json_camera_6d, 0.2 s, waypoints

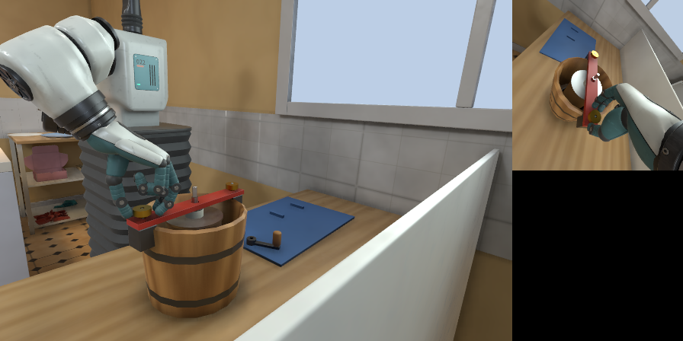R -177 58 442, -4 97 23, 85 -8 51, 31, tips 15 24 125, 24 70 126, 7 70 126, -10 40 66, -21 39 59. Base. Camera 366, 4 -97 -23
{"arm": {"position": [-0.177, 0.058, 0.442], "rotation": [-0.518, -0.222, 0.826, 0.854, -0.084, 0.514], "gripper": 0.031, "thumb": [0.015, 0.024, 0.125], "index": [0.024, 0.070, 0.126], "middle": [0.007, 0.070, 0.126], "ring": [-0.010, 0.040, 0.066], "little": [-0.021, 0.039, 0.059]}, "base": [0.000, 0.000, 0.000]}

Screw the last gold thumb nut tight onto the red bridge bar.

{"arm": {"position": [-0.177, 0.057, 0.441], "rotation": [-0.522, -0.222, 0.824, 0.852, -0.086, 0.517], "gripper": 0.031, "thumb": [0.015, 0.024, 0.125], "index": [0.024, 0.070, 0.126], "middle": [0.006, 0.071, 0.125], "ring": [-0.010, 0.040, 0.066], "little": [-0.022, 0.039, 0.059]}, "base": [0.000, 0.000, 0.000]}
